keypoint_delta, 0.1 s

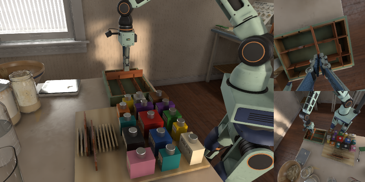R -47 367 901, 0 100 0, -27 0 96, 4. Base. Camera 480, 1 49 87, 100 -2 0

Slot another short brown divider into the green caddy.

R500506500499500504501500496
